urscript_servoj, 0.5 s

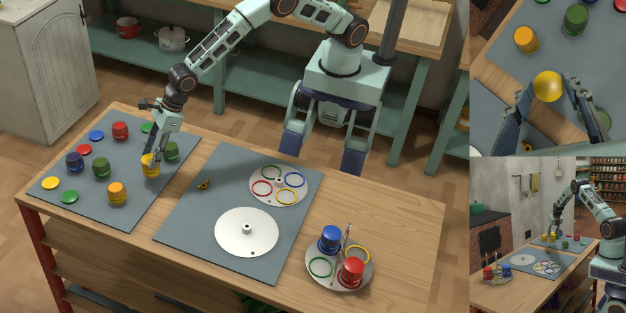R joints 31 53 -6 74 5 28 2, 620 -422 920, 32 -27 -91, -64 -77 0, 53. Torso joints 397. Base. Camera 1589 257 1999, -68 -28 -68, -41 91 3
servoj([0.5389, 0.9304, -0.1116, 1.2960, 0.0929, 0.4857, 0.0356])
rq_move(157)
set_torso([0.397])
set_base([0.000, 0.000, 0.0000])

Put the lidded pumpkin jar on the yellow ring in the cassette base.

servoj([0.3006, 0.7054, -0.2116, 1.5820, 0.0611, 0.4436, 0.2105])
rq_move(181)
